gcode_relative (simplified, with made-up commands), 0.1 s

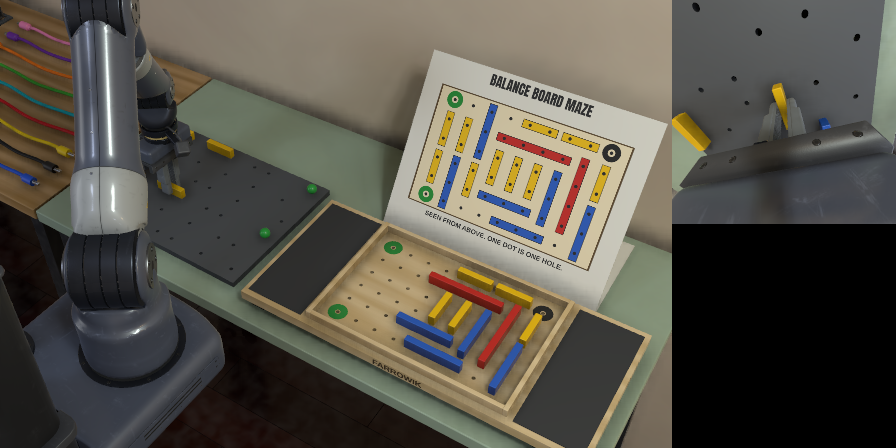R 425 262 32, -1 -1 -100, -100 1 1, 11. Base. Camera -458 -754 1130, 60 42 -68, 56 -83 -2

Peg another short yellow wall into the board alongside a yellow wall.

G91 G1 X0.1 Y-0.4 Z2.1 A-0.1 B0.1 C0.0 S0.0
